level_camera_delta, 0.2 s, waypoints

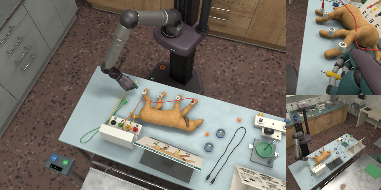R -166 1510 888, 30 91 27, 67 1 -75, 1, tips 18 34 106, 19 56 108, 7 45 63, -10 42 56, -22 42 51. Camera 1547, -6 88 47, 100 7 0

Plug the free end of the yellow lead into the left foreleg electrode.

R506453474491500511499t501509496i501492496m500499500r500500501l500500500
